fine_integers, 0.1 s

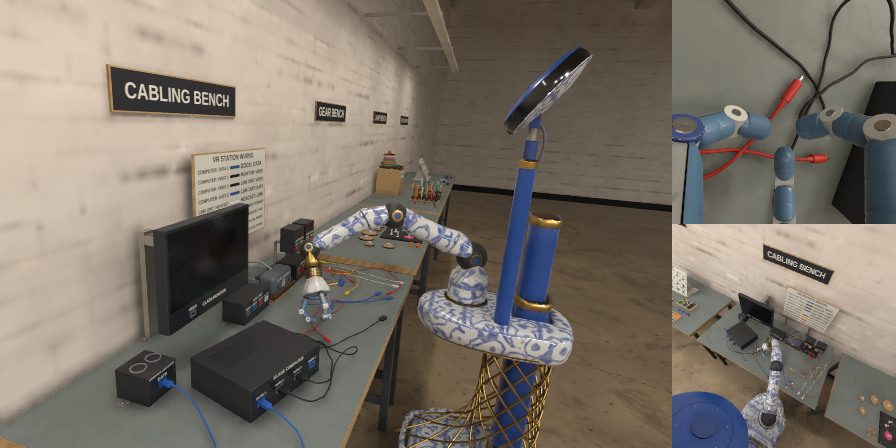R 512 369 50, -36 41 -84, 37 89 27, 24, tips 0 -20 132, 17 9 133, -17 11 133. Base. Camera 106 1548 702, 29 -92 -24, -95 -32 6
51185,36914,4957,-4221,-26165,-4939,2398,0,-2011,13231,1707,949,13265,-1739,1052,13276,0,0,0

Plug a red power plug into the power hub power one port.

51019,37026,4807,-4052,-26183,-4897,2422,0,-2089,13248,1656,981,13197,-1782,1116,13284,0,-18,0
